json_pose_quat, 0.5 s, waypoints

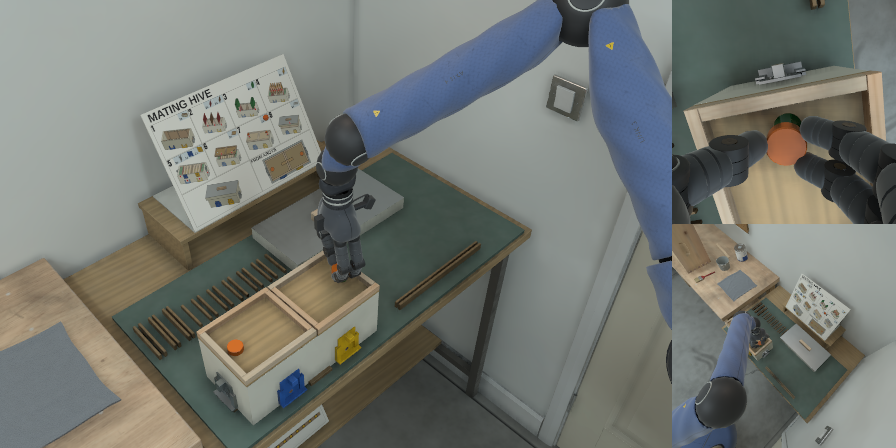R 337 -886 189, 0 0 -100, 1 100 0, 22, tips 0 -24 176, 15 21 178, -15 19 178. Base. Camera 818 -18 1189, -36 -65 -66, -87 49 -1
{"arm": {"position": [0.337, -0.886, 0.189], "rotation": [0.001, -0.006, -1.000, 0.001], "gripper": 0.022, "thumb": [0.000, -0.024, 0.176], "index": [0.015, 0.021, 0.178], "middle": [-0.015, 0.019, 0.178]}, "base": [0.000, 0.000, 0.000]}

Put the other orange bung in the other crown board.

{"arm": {"position": [0.336, -0.888, 0.188], "rotation": [0.001, -0.006, -1.000, 0.000], "gripper": 0.007, "thumb": [0.000, -0.019, 0.175], "index": [0.015, 0.016, 0.177], "middle": [-0.015, 0.018, 0.177]}}
